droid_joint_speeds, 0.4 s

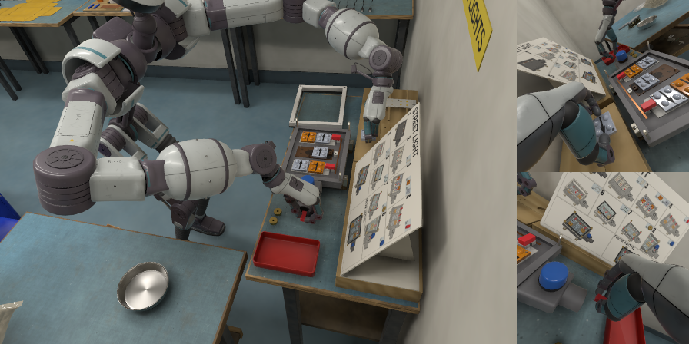R joints 135 58 -121 112 -126 51 -111, 752 -264 875, -1 0 -100, 100 4 -1, 8, tips 22 44 153, 34 72 155, 8 73 154. L joints 121 35 -101 70 126 -57 -59, 864 115 896, 0 -2 -100, -14 99 -2, 26, tips 25 -26 134, 25 -89 135, 9 -55 79. Torso joints 395. Base. Camera 995 -906 1769, -35 61 -71, 91 39 -12

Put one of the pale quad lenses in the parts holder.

[-0.01, -0.01, 0.00, -0.01, 0.00, -0.01, 0.00, 1.00, 0.000, 0.000, 0.000, 0.000, 0.000, 0.000, 0.000, 0.000, 0.000, -0.12, -0.03, 0.00, -0.07, -0.01, 0.07, -0.07, 0.91, 0.000, 0.000, 0.000, 0.000, 0.000, 0.000, 0.000, 0.000, 0.000, 0.003, 0.000, 0.000, 0.000]
